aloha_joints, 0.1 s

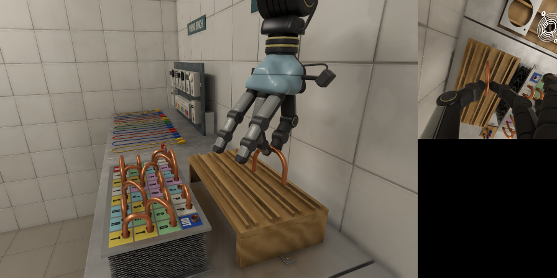R joints 52 95 69 77 -91 72 -173, 785 -234 210, -5 -3 -100, -95 -31 6, 6, tips 0 -16 176, 30 116 164, 0 13 178, -30 116 164. Torso joints 929. Camera 511 -628 382, 31 89 -32, 94 -33 -2
[0.916, 1.665, 1.204, 1.336, -1.580, 1.253, -3.017, 0.04, 0.000, -0.016, 0.176, 0.030, 0.116, 0.164, 0.000, 0.013, 0.178, -0.030, 0.116, 0.164, 0.929]

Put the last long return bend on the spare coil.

[0.929, 1.657, 1.198, 1.369, -1.587, 1.242, -2.962, 0.00, 0.000, -0.014, 0.175, 0.030, 0.116, 0.164, 0.000, 0.010, 0.177, -0.030, 0.116, 0.164, 0.930]
